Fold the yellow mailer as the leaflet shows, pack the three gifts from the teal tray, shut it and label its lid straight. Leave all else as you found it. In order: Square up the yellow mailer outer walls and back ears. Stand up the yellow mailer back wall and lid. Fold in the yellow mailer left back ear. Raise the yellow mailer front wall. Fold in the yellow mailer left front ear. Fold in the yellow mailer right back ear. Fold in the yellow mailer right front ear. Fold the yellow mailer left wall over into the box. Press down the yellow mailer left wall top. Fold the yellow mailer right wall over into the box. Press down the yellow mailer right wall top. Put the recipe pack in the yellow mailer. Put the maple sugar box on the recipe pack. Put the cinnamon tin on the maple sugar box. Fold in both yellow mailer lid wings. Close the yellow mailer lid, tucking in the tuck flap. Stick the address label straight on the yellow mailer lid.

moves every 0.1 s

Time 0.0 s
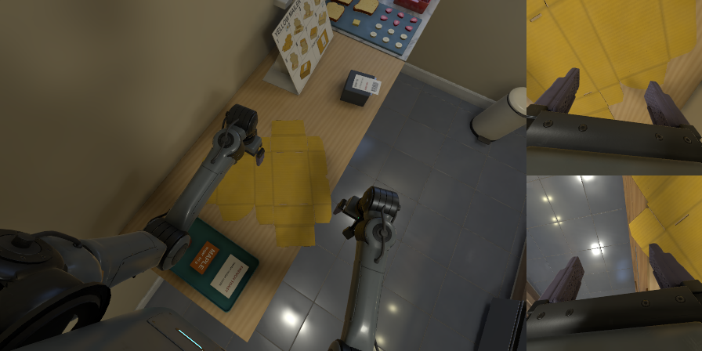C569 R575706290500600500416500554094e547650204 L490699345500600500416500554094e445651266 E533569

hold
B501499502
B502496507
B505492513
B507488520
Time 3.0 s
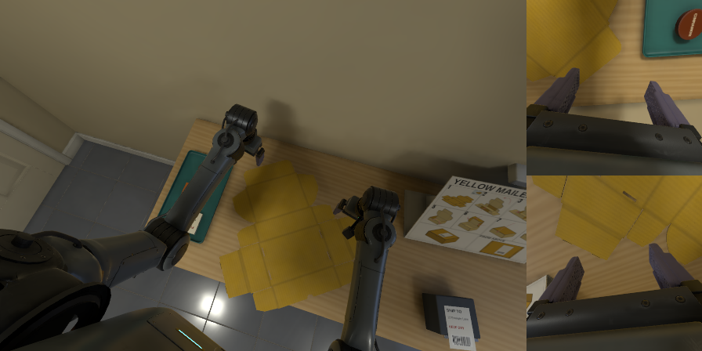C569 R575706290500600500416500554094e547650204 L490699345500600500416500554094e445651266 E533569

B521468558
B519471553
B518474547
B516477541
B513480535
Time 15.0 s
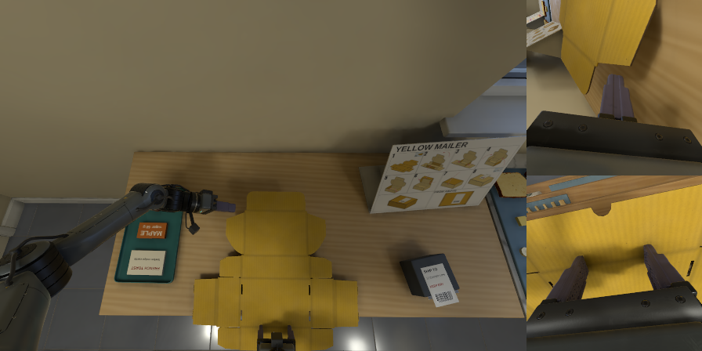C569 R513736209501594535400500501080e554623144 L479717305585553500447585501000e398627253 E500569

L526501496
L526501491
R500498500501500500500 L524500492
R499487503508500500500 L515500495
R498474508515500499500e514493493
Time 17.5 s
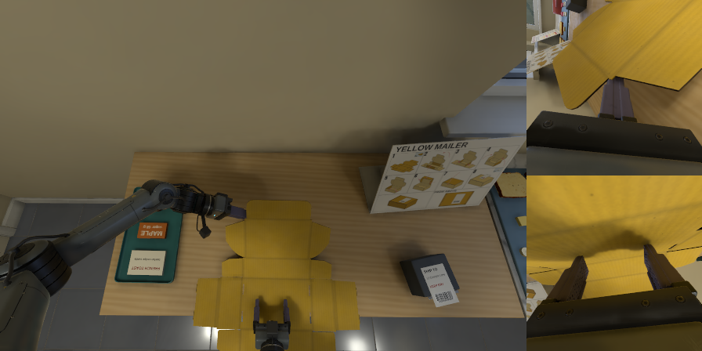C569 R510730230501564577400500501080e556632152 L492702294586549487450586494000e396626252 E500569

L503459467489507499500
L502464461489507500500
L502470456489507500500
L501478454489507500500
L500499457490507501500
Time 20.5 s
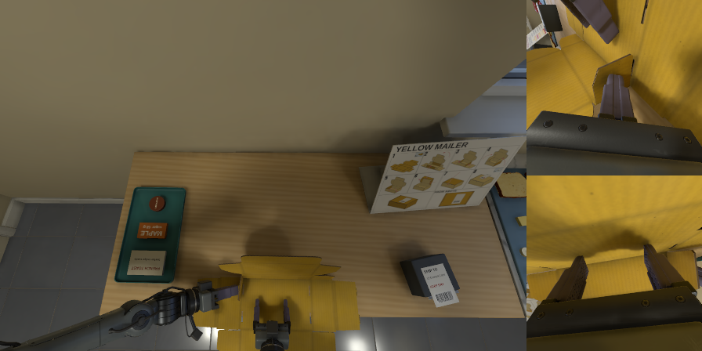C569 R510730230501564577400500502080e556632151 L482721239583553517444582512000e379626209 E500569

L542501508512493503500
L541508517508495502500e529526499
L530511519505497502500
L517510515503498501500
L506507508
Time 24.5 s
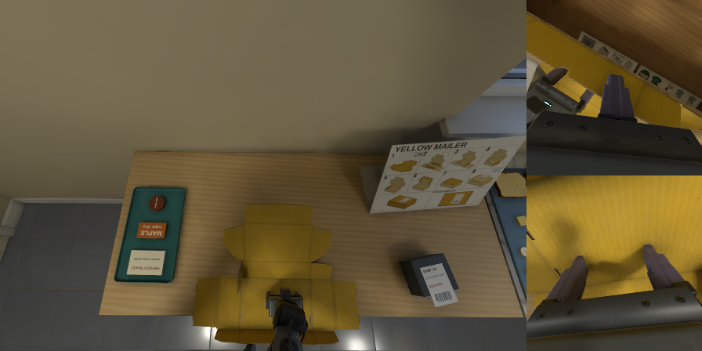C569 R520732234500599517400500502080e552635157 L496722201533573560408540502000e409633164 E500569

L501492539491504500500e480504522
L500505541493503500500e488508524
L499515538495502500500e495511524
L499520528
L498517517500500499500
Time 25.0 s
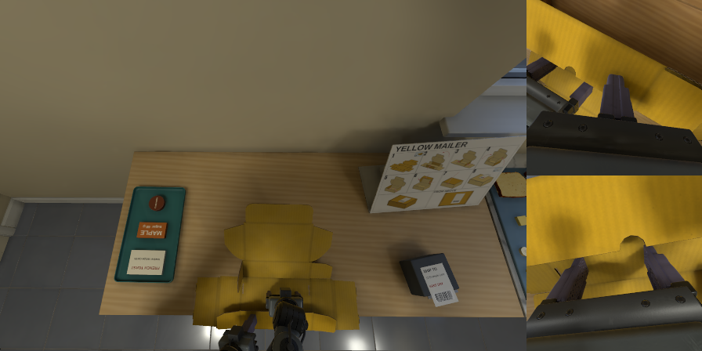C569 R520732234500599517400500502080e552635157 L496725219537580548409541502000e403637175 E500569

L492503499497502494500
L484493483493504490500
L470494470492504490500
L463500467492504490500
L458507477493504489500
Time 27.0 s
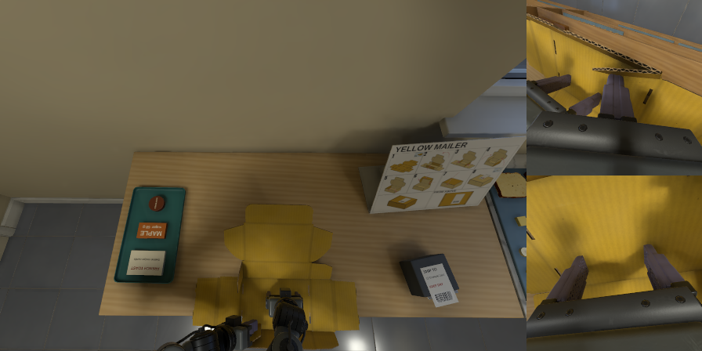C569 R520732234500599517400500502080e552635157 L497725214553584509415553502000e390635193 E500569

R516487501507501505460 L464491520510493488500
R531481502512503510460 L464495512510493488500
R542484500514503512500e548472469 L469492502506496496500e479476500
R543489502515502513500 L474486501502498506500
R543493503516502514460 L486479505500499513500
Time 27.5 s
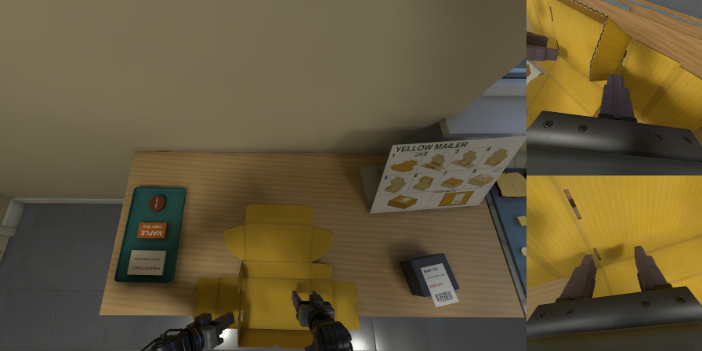C569 R538725235484591539402481504049e570625144 L478718220557579524419558501000e377621193 E500569

R542496501515502514460 L498475506499500516500
R542498500512502514460 L509475508498501517500
R539499501508501513460 L515478511498501518500
R531500502500498510500 L517483511499501516500
R522501502494495508500 L517488509499501514500
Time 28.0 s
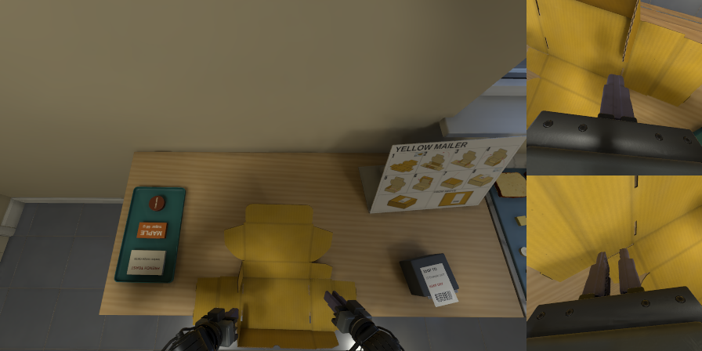C569 R557724235466580550408460502017e593618145 L483706224533592522406534502000e383628190 E500569

R518501504491495507500 L517491509499500513540e543538504
R518502505490495507500 L524496506498500510540e552542517
R517502507490494507500 L531501504498500508540e561542527
R516502509489494507500 L534507503499501507540e571537522
R516503513487493508500 L537518503500501508540e574527500
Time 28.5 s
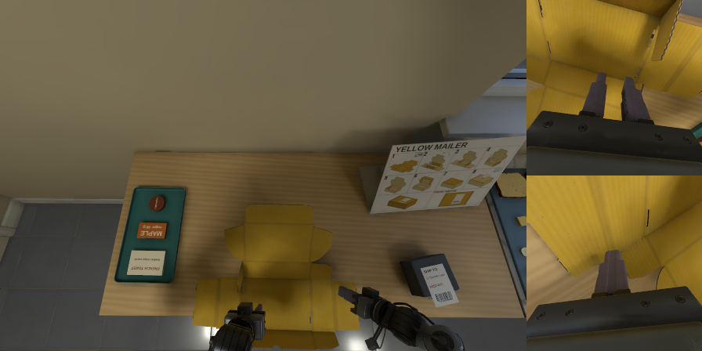C569 R567725239450582528415447502000e610621158 L499705228516597519401516502032e412648197 E500569

R515504517486493510500 L535531503499501509540e568514480
R513503522485492510500 L526541503499500509540e549505478
R507504523485492510500 L514546502499500509500e531501486
R502505525485492510500 L505545502499500507500e519500491
R497505525485492510500 L501537500499500504500
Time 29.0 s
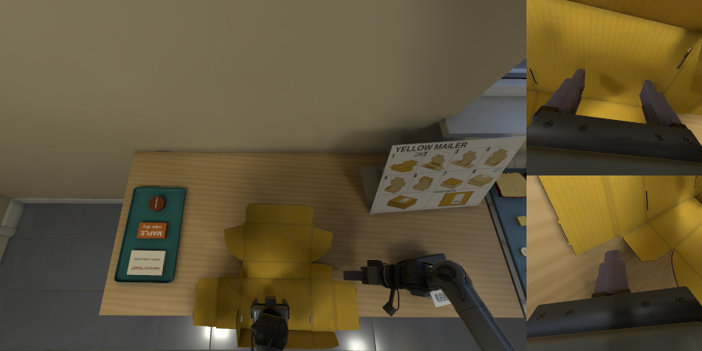C569 R572727251433574498426433507000e620631189 L509728229500599517400500502079e436651189 E500569

R492504525486492510500e497514574 L500524500
R486503523486492510500e493508577 L500512500
R483503520485492509500e484505578 L500507500
R477503516487493508500e478504568 L499508500
R472503507e487503534 L499510500
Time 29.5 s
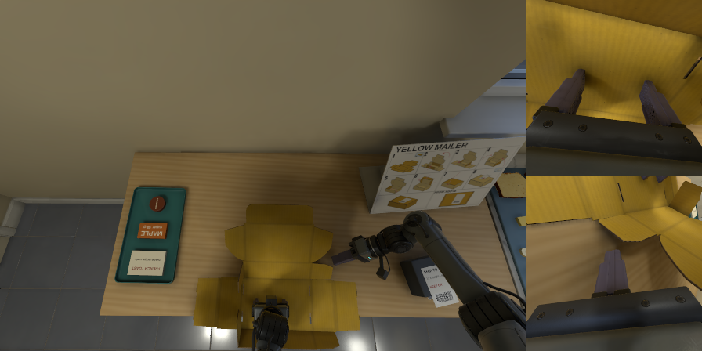C569 R562729262423558472437424516000e614636229 L509732229500599517400500502079e438651187 E500569

R471503498498499501500e496502505 L499512500
R482502495
hold
hold
hold
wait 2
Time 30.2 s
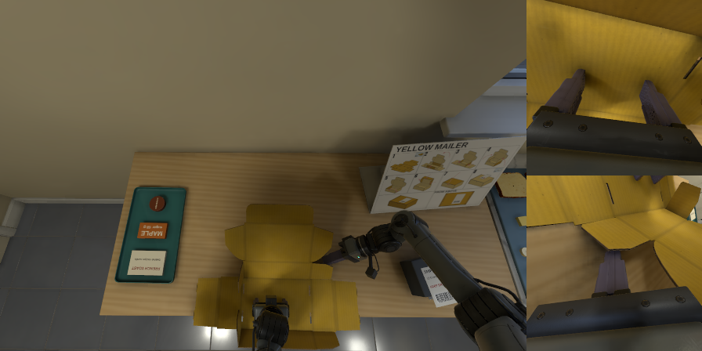C569 R556729261423557471437424516000e612636230 L509732229500599516400500502079e438651187 E500569

R502499499
R502499498
hold
hold
R504497492506503503500e514495479
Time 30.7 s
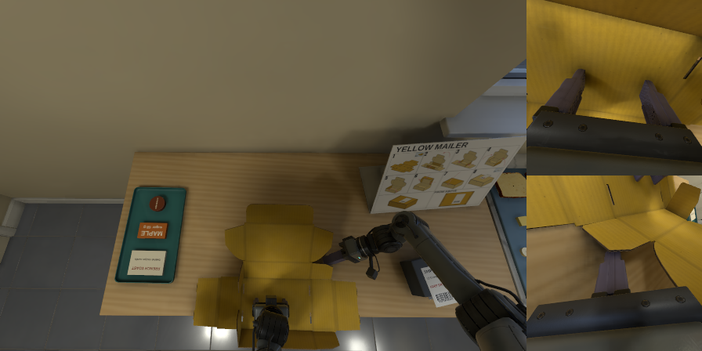C569 R556729260423557473438423516000e613636230 L509732229500599516400500502079e438651187 E500569

R506494483512507506500e527489458
R507493475515508506500
R503492475516509506500
R499493469516509504500
R493493465516509502500
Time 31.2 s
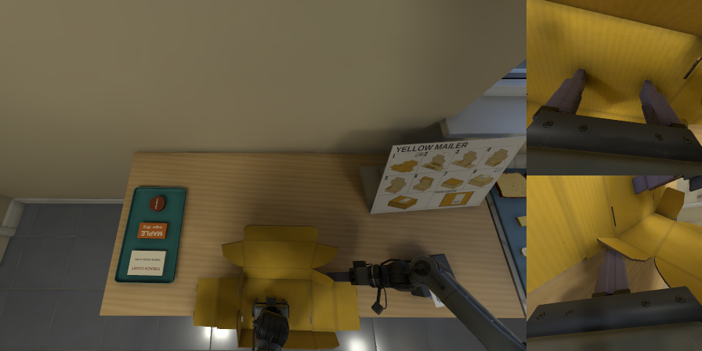C569 R557726246416554501446416501000e624630203 L509732229500599516400500502079e438651187 E500569

R483490467516509500500
R474488474516509498500
R466490485516509497500
R462494496515509496500
R460501510512507497500
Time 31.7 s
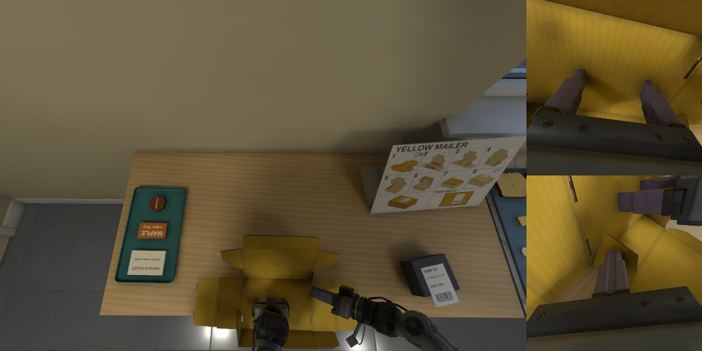C569 R540722238421553530441420487000e621625177 L509732229500599516400500502079e438651187 E500569

R462508518508505497500
R472511520505503498500
R484510515503502499500
R495506509
R501500500
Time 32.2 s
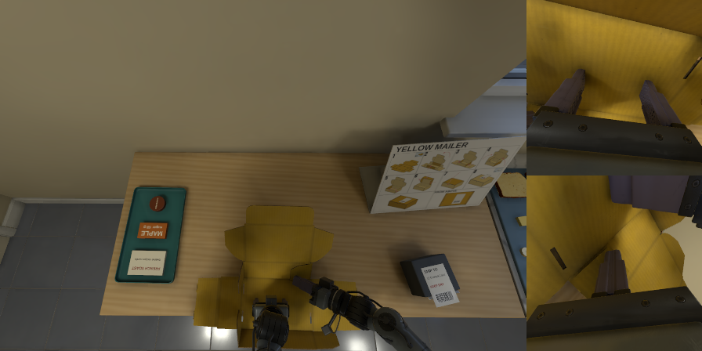C569 R529726246423553537439423484000e610633177 L509732229500599516400500502079e438651187 E500569

R516492486497498501500
R530485475495497502500
R539488477492495503500
R541495484490494503500
R545499489492496501500
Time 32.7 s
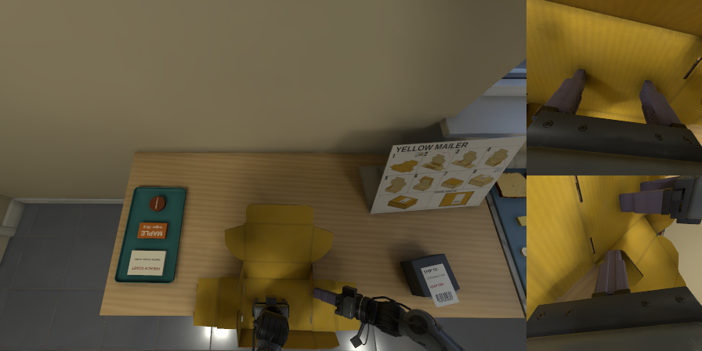C569 R544721237420554526442419489000e622624178 L509732229500599516400500502079e438651187 E500569

R545500484494499499500
R541502474497501497500
R536502464499502495500
R529503457499503495500
R522504454500503495500
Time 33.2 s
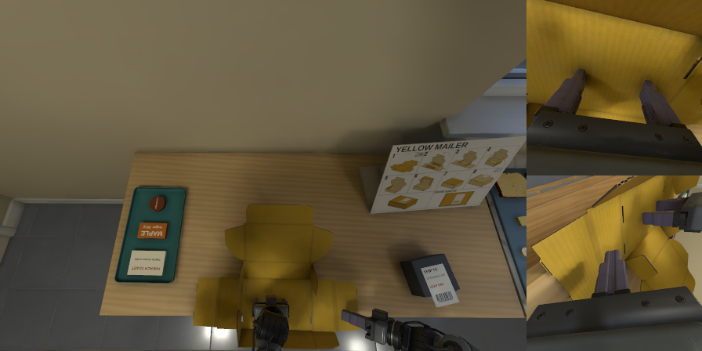C569 R566722219424560524437423495000e630611173 L509732229500599516400500502079e438651187 E500569

R514506451500503494500
R507507450500503495500
R498509451500503495500
R489511456499503494500
R475513471499503494500
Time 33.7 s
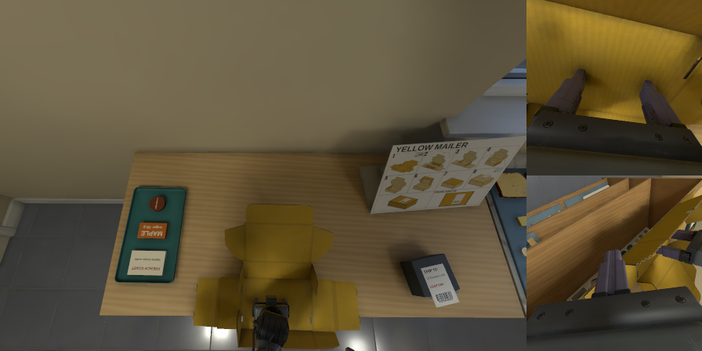C569 R565727194432568527429430499000e626604161 L509732229500599516400500502079e438651187 E500569

R466513491500503495500
R476505515500502496500
R493496532499501497500e503505507
R500490542
R495487543
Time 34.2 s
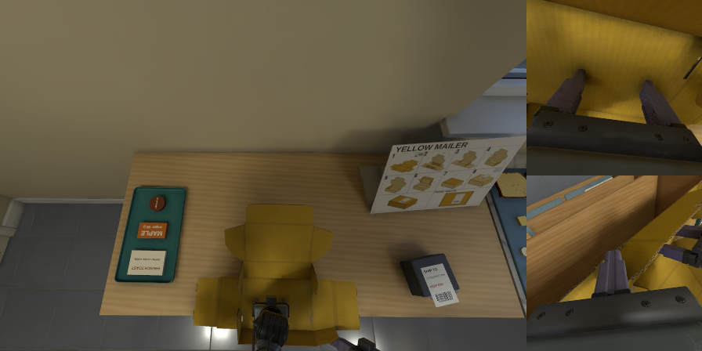C569 R556727207436572529425433501000e622608159 L509732229500599516400500502079e438651187 E500569

R482488540
R471489532500500499500
R464492519497498496500 L499512500
R462496506493495492500
R462502493491493490500
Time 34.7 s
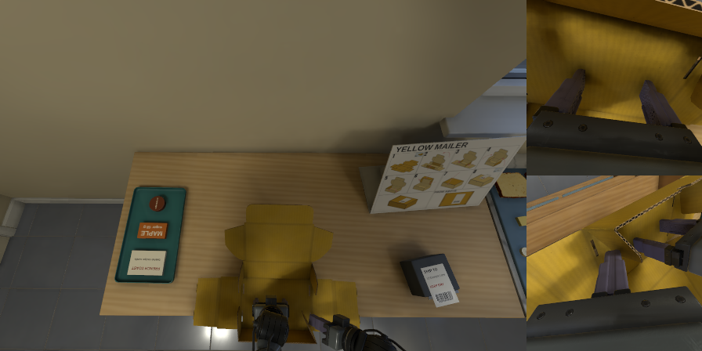C569 R538723218442579521420440502000e618616162 L509732229500599516400500502079e438651187 E500569

R465506484491493489500
R475508482492495491500
R486507484495497494500
R495504490497499497500
R502501497499500500500
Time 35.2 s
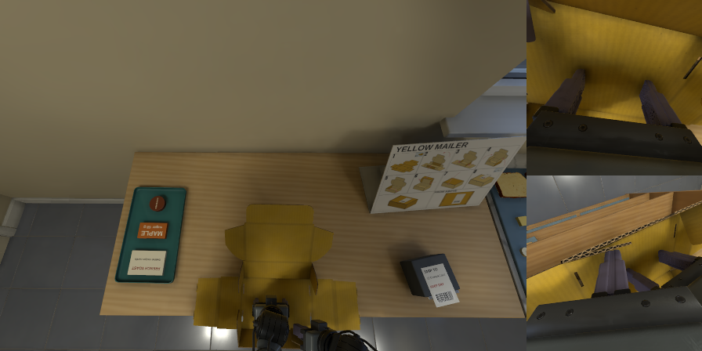C569 R528726211450586509413450502000e610623160 L509732229500599516400500502079e438651187 E500569

R516494512504502505500
R529489522509505510500
R538492519511508512500
R539496508510507512500
R537495502508500507500
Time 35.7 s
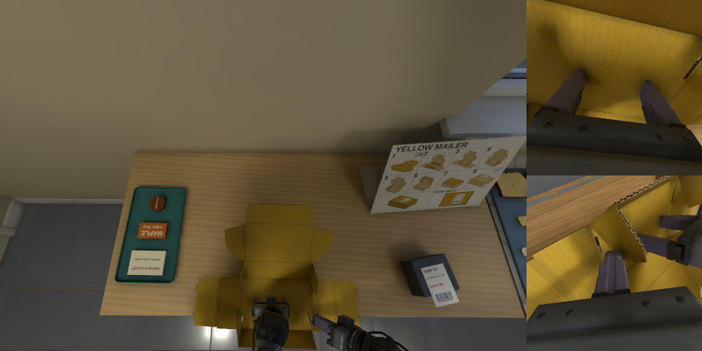C569 R543723218439575525423436502000e619615161 L509732229500599516400500502079e438651187 E500569

R532491501506492501500
R524484503505486498500
R515478507504484496540
R508478510504483495540
R503481509504483496540
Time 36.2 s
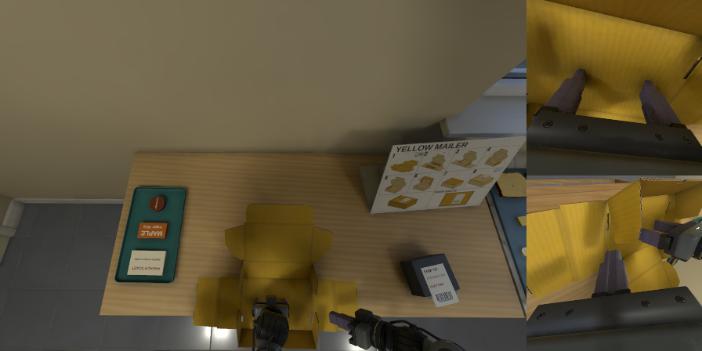C569 R554713222436575515424441474000e632605171 L509732229500599516400500502079e438651187 E500569

R501485508504483496540
R501489507504483495540
R500492507504483495540
R499492507504482496540
R499492508504482495540
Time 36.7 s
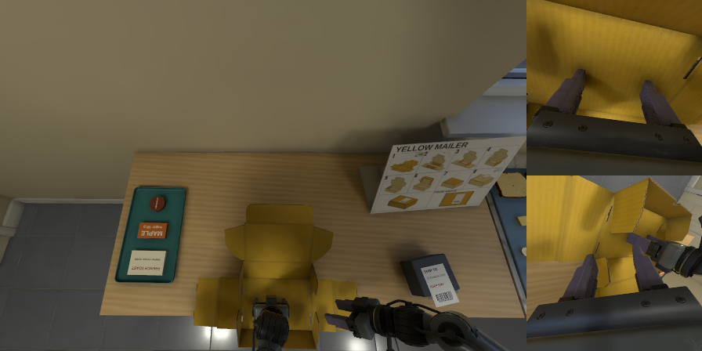C569 R554707226440580501433450445058e638605183 L509732229500599516400500502079e438651187 E500569

R499493508504483495540
R499494509504483496529
R498495509504483496500
R497496509505483495500
R496497509504483495500
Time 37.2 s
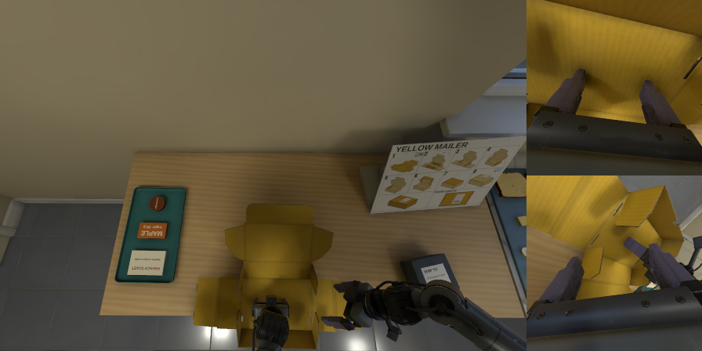C569 R552704231449585490451461422094e638610192 L509732229500599516400500502079e438651187 E500569

R496497510504483495500
R496499510504483495500
R495500509504483495500
R495502509504483495500
R495503509504483495500
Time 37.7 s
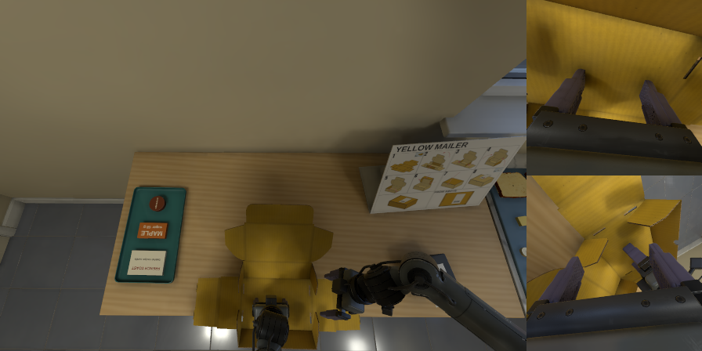C569 R549704236460590483474471408094e632621202 L509732229500599516400500502079e438651187 E500569

R494504509504483496500e487517525
R493505510504484496500e488514530
R493506510503486495500e487512530
R495504506502491497500e491507520
R499502502
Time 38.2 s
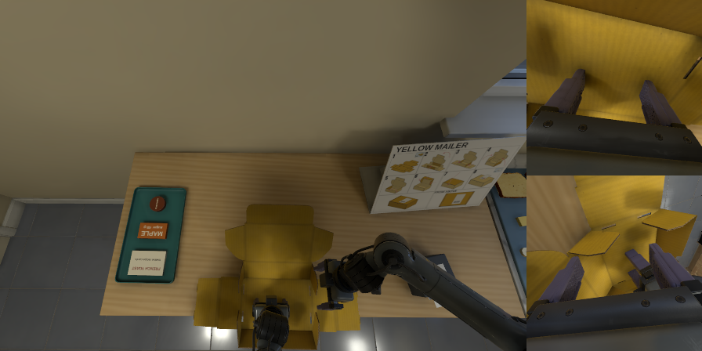C569 R545706241472594480498478402094e625628216 L509732229500599516400500502079e438651187 E500569

R502501499
hold
hold
R501505499
R501511498e500500501
R501513498
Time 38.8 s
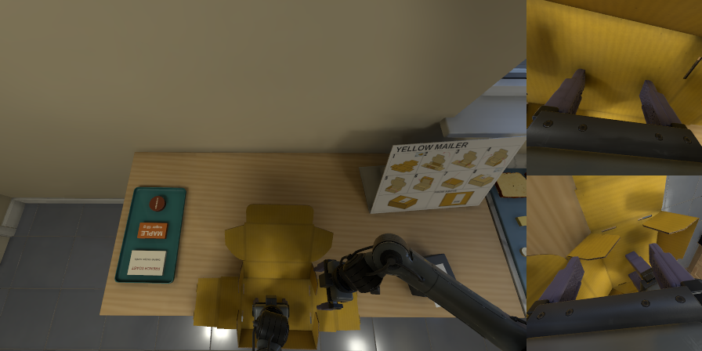C569 R545709241472594479498478402094e625628216 L509732229500599516400500502079e438651187 E500569

R502511497
R501505489
R500499480
R501500474
R500503474501500500500
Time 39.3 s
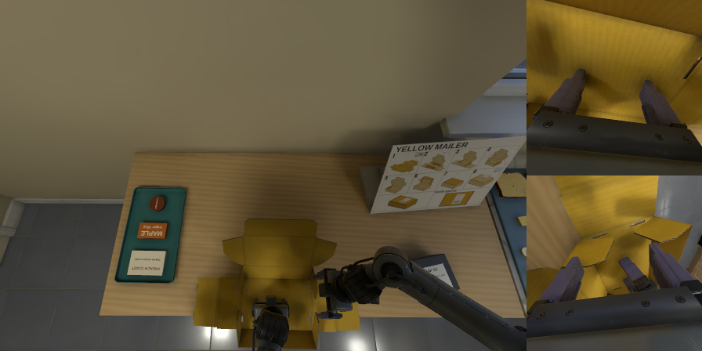C569 R545711234472594480498479402094e627627211 L509732229500599516400500502079e438651187 E500569

R500508476505500500500
R500511479509500500500
R501509487509500499500
R502507496507500499476
R502508501506500500500
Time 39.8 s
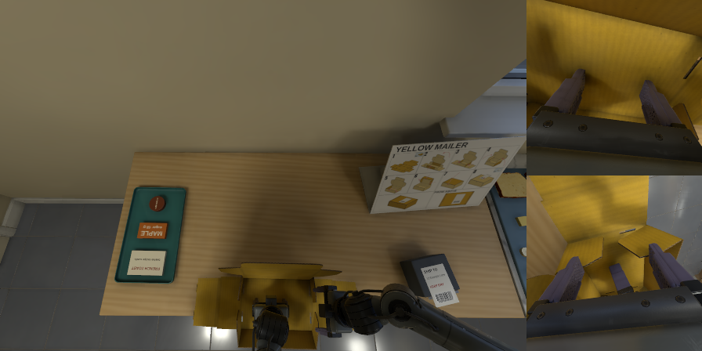C569 R545714226472596493497491400093e631621201 L509732229500599516400500502079e438651187 E500569

R502510502506500499460
R502512504507500499460
R502514504508500499460
R502515502507500498463
R502514501505500498500
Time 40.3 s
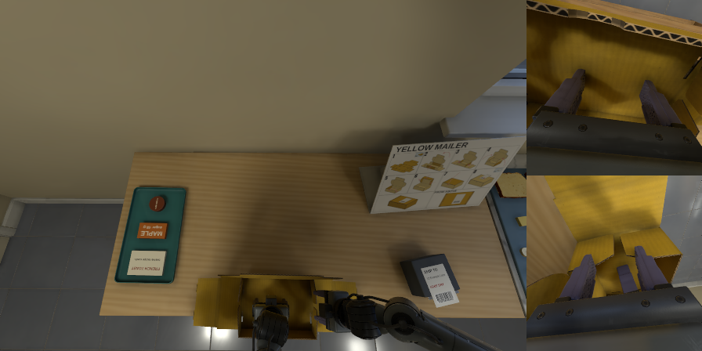C569 R545717229472596502497502400048e632620198 L509732229500599516400500502079e438651187 E500569

R501512502503499499500
R501513502
R501513502
hold
hold
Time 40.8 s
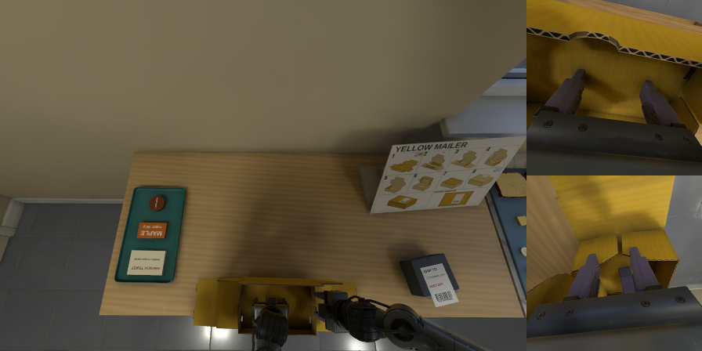C569 R545717229471596506498505400044e633619197 L509732229500599516400500502079e437651187 E500569

R501512503501500498510 L499503500
R501512503503500498500 L499493500502501500460
R500511504503500498500 L499473502505500496460
R500510504503500498500 L497454505508499492460
R499512504503501498500 L491449504510499490500e470495500
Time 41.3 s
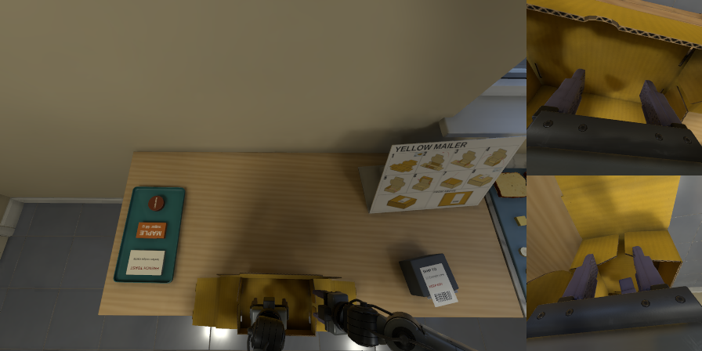C569 R545717230471595510498510401051e633618196 L509724229505598521400504502079e432651187 E500569

R499512503503501498500 L486452502511498489460e463489488
L474462499513498488460e448480479
L463472495513498488460
L457484489512500488461
L457495481511501487500
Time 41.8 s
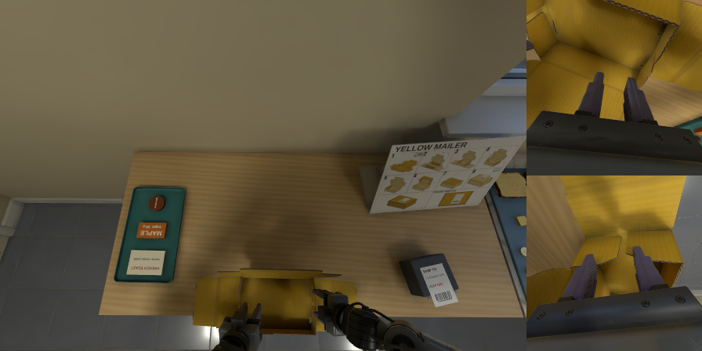C569 R545717231472595515497515401052e633618195 L494703228526586543404527503024e402639182 E500569

L458503475509502487500
L460508473509503488500
L462513473509503488500
R501512501 L463518473509503488500
L466523474509503488500
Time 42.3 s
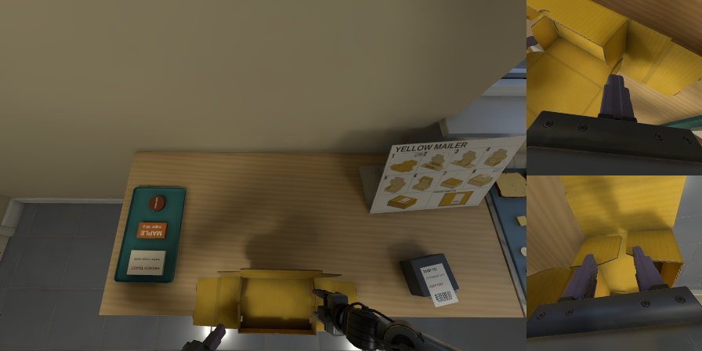C569 R545717231472595515497515401052e633618195 L474707215544571554412545513000e378620185 E500569

L468527476509503489500
L472532480509503489500
L475537483509503489500e519519492
L479540488508503489500e530526489
L482541495508502490500e540528482
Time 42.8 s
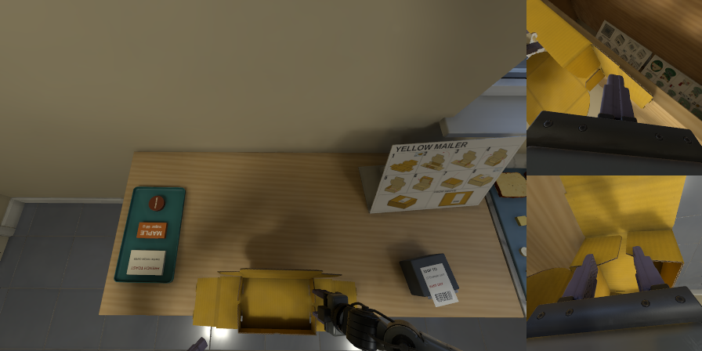C569 R545717231472595515497515401052e633618195 L458727203563548562426562527000e386627181 E500569

L485539504505501494500e538525485
L489534512501501498500e530521497
L494522523e515514509
L501508528e498505514
L500486519499500502500e474489514
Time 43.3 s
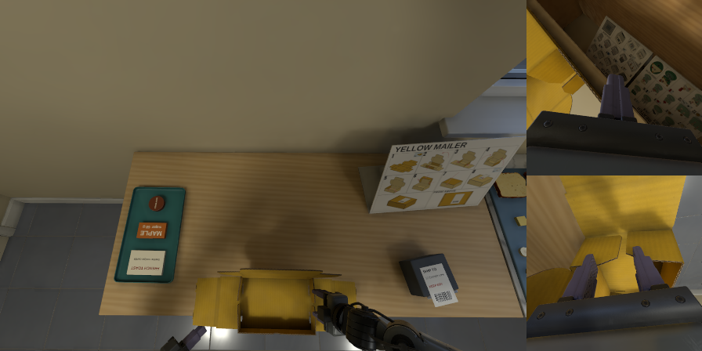C569 R545717231472595515497515401052e633618195 L455741211566541563431565531000e398636181 E500569

L497465507498500503500
L499457500494500506500
L506457500492500509500
L513459500491500509500
L519463499491500509500
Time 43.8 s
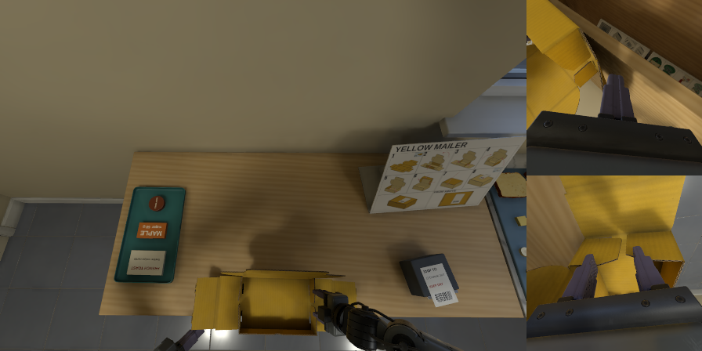C569 R545717230472595514498514401052e633618195 L457720213560556557423559524000e376619188 E500569

L525467500491500509500
L529471500491500509500
L531477500492500508500
L530482501492500508540
L517491509492500507540
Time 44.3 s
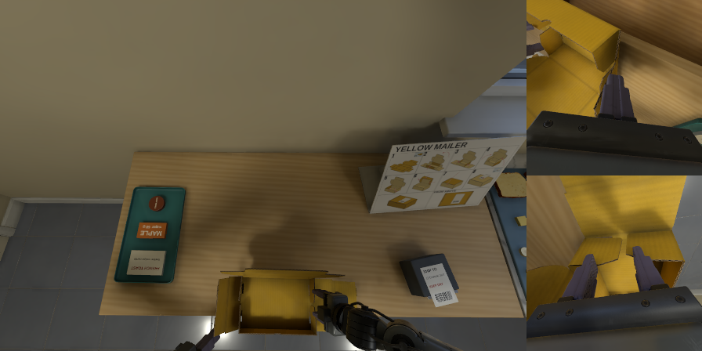C569 R545717231472595515497515401052e633618195 L471707212550572548414549516000e374616188 E500569

L502498519492500505540e497502515
L492502524491500504540
L491502524491500504540
L492502523491499504540
R502512501499500498500 L492502523491499503540
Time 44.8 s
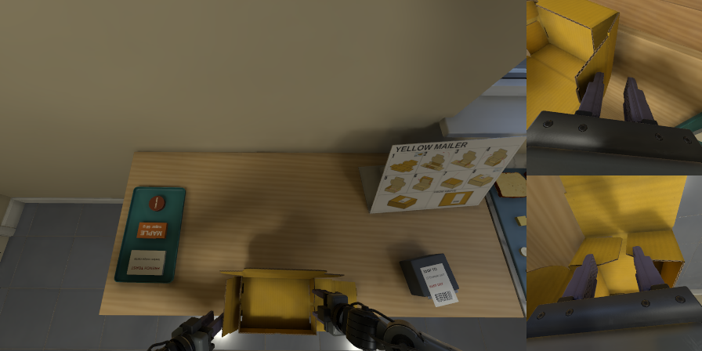C569 R545717231471595515497515401052e633618195 L471706223541585533409542507038e371615197 E500569

L492502523491500504528
L494501522492500504500
L507498515495500503500
L523495506
L533497502502499501500
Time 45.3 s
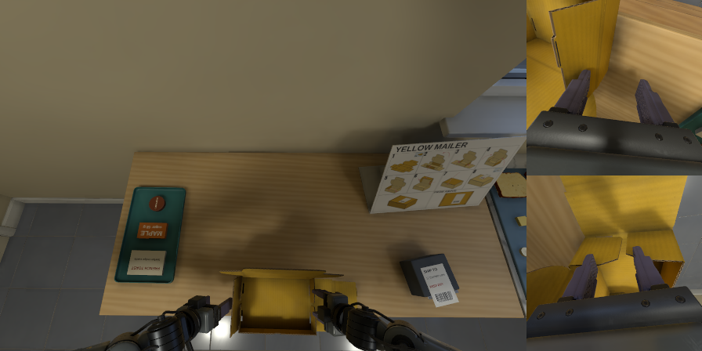C569 R544717231471595515497515401052e633618195 L473705232536590523407537503066e372618204 E500569

L533502503506497502500
L530511503510496503500e539540483
L525519504513495504500
L518521505514495507500
L511520504513496510500
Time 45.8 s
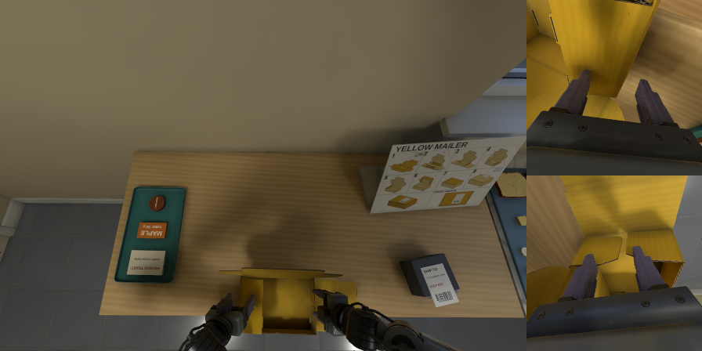C569 R544717231471595515497515401052e633618195 L488711234528586542404530502066e393638195 E500569

R503512501498500498500 L505518504512497513500
R503513501497500498500 L500517504511498515493
R503513501497500498500 L499516504510499515500e539514484
R503513502497500498500 L499515503508499513483e536509481
L499515502506499510500e528504481
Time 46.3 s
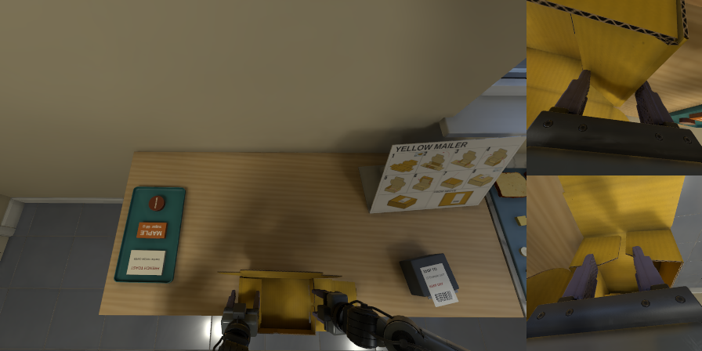C569 R544717230471595513498512401052e633618196 L490720236506581559400506503059e414646186 E500569

L497515502504500506480e518501484
L495515501502500503500e508500491
L498515500500500501490
R503513502498501497500 L496511501500500500460
L499506502
